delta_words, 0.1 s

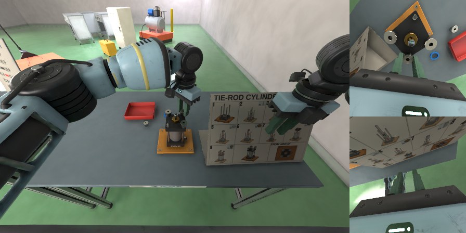R 311 282 224, -1 100 0, 100 1 -7, 26. L 35 326 359, 0 100 0, -66 0 76, 25. Base. Head 0 45. Camera 502, 0 71 71, 100 0 0

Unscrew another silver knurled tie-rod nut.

R right 0 L right 0 ccw 29 close 7 B500500500
